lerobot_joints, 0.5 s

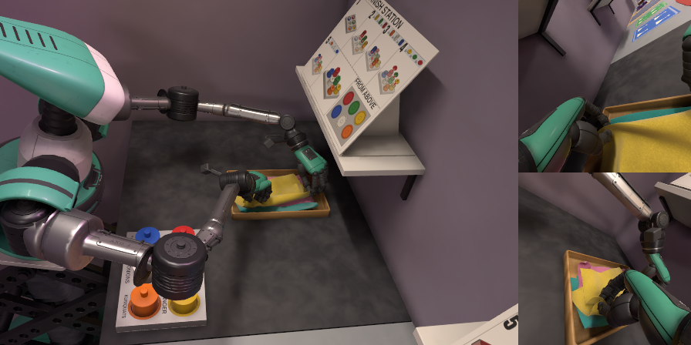R joints 102 26 -99 98 -113 36 -151, 545 99 825, 10 15 -98, 56 81 18, 0, tips 16 43 122, 21 58 125, 4 57 124, -12 54 122, -28 55 109. L joints 88 28 -70 50 106 -51 -48, 735 130 827, 14 -17 -97, -57 79 -22, 0, tips 16 -42 122, 22 -57 126, 5 -57 124, -13 -51 122, -28 -53 109. Torso joints 159. Base. Camera 387 -817 1694, 14 76 -64, 99 -11 10
{"right_j1.pos": 102.4, "right_j2.pos": 25.7, "right_j3.pos": -99.3, "right_j4.pos": 97.6, "right_j5.pos": -113.4, "right_j6.pos": 36.2, "right_j7.pos": -151.4, "right_grip.pos": 0, "right_thumb_x.pos": 16.1, "right_thumb_y.pos": 43.1, "right_thumb_z.pos": 121.8, "right_index_x.pos": 20.6, "right_index_y.pos": 57.9, "right_index_z.pos": 125.3, "right_middle_x.pos": 4.3, "right_middle_y.pos": 57.5, "right_middle_z.pos": 124.4, "right_ring_x.pos": -12.4, "right_ring_y.pos": 53.6, "right_ring_z.pos": 121.5, "right_little_x.pos": -27.9, "right_little_y.pos": 55.1, "right_little_z.pos": 109.4, "left_j1.pos": 88.0, "left_j2.pos": 28.4, "left_j3.pos": -70.3, "left_j4.pos": 49.7, "left_j5.pos": 105.7, "left_j6.pos": -51.1, "left_j7.pos": -48.1, "left_grip.pos": 0, "left_thumb_x.pos": 16.2, "left_thumb_y.pos": -42.3, "left_thumb_z.pos": 121.9, "left_index_x.pos": 21.5, "left_index_y.pos": -56.5, "left_index_z.pos": 125.6, "left_middle_x.pos": 4.6, "left_middle_y.pos": -57.2, "left_middle_z.pos": 124.3, "left_ring_x.pos": -12.6, "left_ring_y.pos": -51.2, "left_ring_z.pos": 121.9, "left_little_x.pos": -27.7, "left_little_y.pos": -53.0, "left_little_z.pos": 109.2, "t1.pos": 158.6, "forward.pos": 0.0, "left.pos": 0.0, "turn_left.pos": 0.0}

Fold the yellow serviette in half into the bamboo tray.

{"right_j1.pos": 102.7, "right_j2.pos": 24.6, "right_j3.pos": -98.5, "right_j4.pos": 97.7, "right_j5.pos": -114.5, "right_j6.pos": 36.5, "right_j7.pos": -149.7, "right_grip.pos": 0, "right_thumb_x.pos": 17.3, "right_thumb_y.pos": 55.1, "right_thumb_z.pos": 116.4, "right_index_x.pos": 20.1, "right_index_y.pos": 46.5, "right_index_z.pos": 121.0, "right_middle_x.pos": 4.5, "right_middle_y.pos": 53.3, "right_middle_z.pos": 122.6, "right_ring_x.pos": -12.3, "right_ring_y.pos": 52.8, "right_ring_z.pos": 121.2, "right_little_x.pos": -27.7, "right_little_y.pos": 55.9, "right_little_z.pos": 109.4, "left_j1.pos": 86.4, "left_j2.pos": 31.1, "left_j3.pos": -67.4, "left_j4.pos": 52.0, "left_j5.pos": 107.9, "left_j6.pos": -50.3, "left_j7.pos": -50.6, "left_grip.pos": 0, "left_thumb_x.pos": 17.1, "left_thumb_y.pos": -55.3, "left_thumb_z.pos": 115.8, "left_index_x.pos": 20.3, "left_index_y.pos": -43.8, "left_index_z.pos": 120.5, "left_middle_x.pos": 4.7, "left_middle_y.pos": -52.9, "left_middle_z.pos": 122.3, "left_ring_x.pos": -12.6, "left_ring_y.pos": -51.0, "left_ring_z.pos": 121.8, "left_little_x.pos": -27.6, "left_little_y.pos": -52.9, "left_little_z.pos": 109.2, "t1.pos": 158.6, "forward.pos": 0.1, "left.pos": 0.0, "turn_left.pos": 0.0}
